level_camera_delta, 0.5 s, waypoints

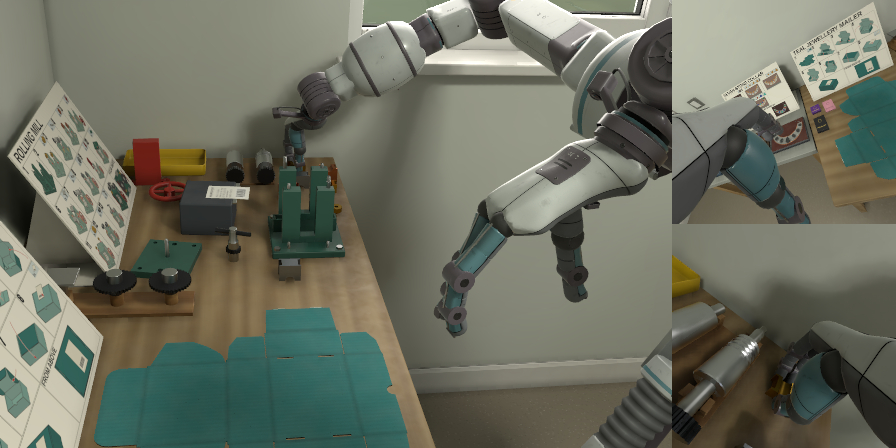R -63 737 1723, 0 100 3, -25 -3 97, 22, tips 21 36 153, 34 79 154, 9 79 154. L 196 386 596, 0 100 0, 94 0 34, 119, tips 21 13 152, 30 -130 154, 6 -130 154. Base. Camera 758, 2 47 88, 100 -5 0

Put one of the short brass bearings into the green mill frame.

R501474492501501501485t502519495i499491498m499492497 L500500500 B500500500
